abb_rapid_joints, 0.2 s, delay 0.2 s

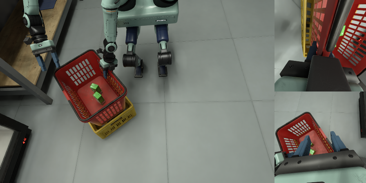R joints 67 18 22 108 71 34 49, 352 -467 551, 68 18 -71, 26 -97 0, 62. L joints -64 81 -26 90 163 4 -69, 257 -249 320, 24 -29 -93, 58 -73 38, 24. Torso joints 9. Camera 862 75 1191, -48 -13 -87, -4 99 -13
T_ROB_R: MoveAbsJ [67.5,18.1,21.9,107.8,71.5,34.0,48.5], vmax, fine, tool0;
T_ROB_R: g_MoveTo 61.7;
T_ROB_L: MoveAbsJ [-63.5,81.5,-25.5,90.5,163.2,3.9,-69.3], vmax, fine, tool0;
T_ROB_L: g_MoveTo 24.4;
Set_torso [8.8];

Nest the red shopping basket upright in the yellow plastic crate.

T_ROB_R: MoveAbsJ [66.9,17.9,21.2,107.9,71.7,34.3,48.4], vmax, fine, tool0;
T_ROB_L: MoveAbsJ [-61.5,92.5,-27.8,82.9,165.0,9.6,-67.7], vmax, fine, tool0;
T_ROB_L: g_MoveTo 0.0;
